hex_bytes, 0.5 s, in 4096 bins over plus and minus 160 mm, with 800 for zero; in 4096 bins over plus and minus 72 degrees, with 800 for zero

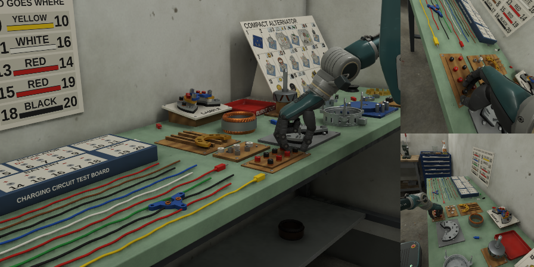R 222 351 1123, 0 100 -1, -100 0 3, 21, tips 15 29 124, 24 65 126, 6 65 125, -9 40 66, -21 39 59. Base. Camera 368, -1 27 96, 100 4 0

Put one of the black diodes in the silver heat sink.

8038037FE800800800F4C801855804801783802800794801800800800800800800800800800
